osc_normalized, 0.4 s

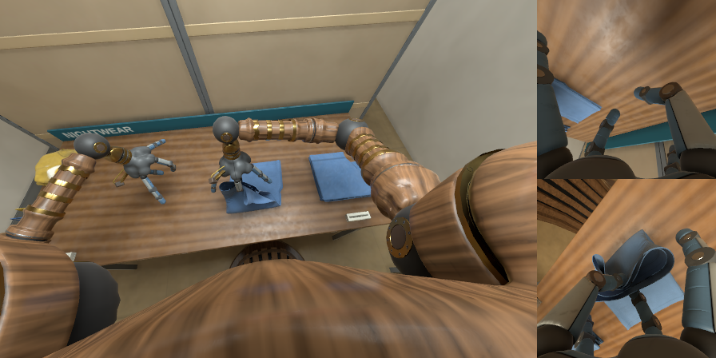R 435 58 167, -23 0 -97, 97 0 -23, 1, tips 0 -12 178, 116 0 177, 0 9 176, -126 0 173. L 573 393 149, 17 -31 -94, 5 95 -31, 44, tips 0 32 179, 146 0 157, 0 -32 179, -146 0 158. Base. Camera 98 -7 870, 44 -7 -89, -16 -99 0

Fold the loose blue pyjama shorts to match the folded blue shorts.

[0.362, 0.014, -0.084, 0.001, 0.085, 0.004, 1.00, 0.000, 0.000, 0.000, 0.000, 0.000, 0.000, 0.000, 0.000, 0.000, 0.000, 0.000, 0.000, 0.000, 0.000, 0.000, 0.000, 0.000, 0.000, 0.54, 0.000, 0.000, 0.000, 0.000, 0.000, 0.000, 0.000, 0.000, 0.000, 0.000, 0.000, 0.000, 0.000, 0.000, 0.000]
